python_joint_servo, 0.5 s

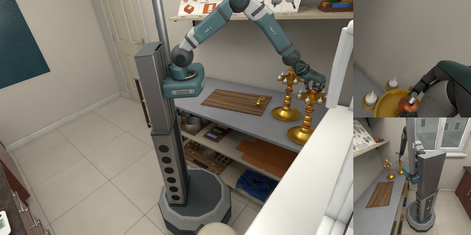R joints 0 46 99 -6 28, 699 25 301, 12 28 -95, 92 -38 0, 14, tips 15 27 124, 15 68 125, 6 44 63. Torso joints 810. Base. Camera 244 -1036 865, -21 82 -53, 98 15 -15
arm.servo_j([0.007, 0.801, 1.729, -0.097, 0.493])
arm.gripper.move(0.014)
arm.move_thumb(0.015, 0.027, 0.124)
arm.move_index(0.015, 0.068, 0.125)
arm.move_middle(0.006, 0.044, 0.063)
torso.move(0.810)
base.move(0.000, 0.000, 0.000)

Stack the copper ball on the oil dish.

arm.servo_j([0.007, 0.800, 1.729, -0.097, 0.493])
arm.gripper.move(0.023)
arm.move_thumb(0.015, 0.020, 0.124)
arm.move_index(0.015, 0.074, 0.126)
arm.move_middle(0.006, 0.044, 0.066)
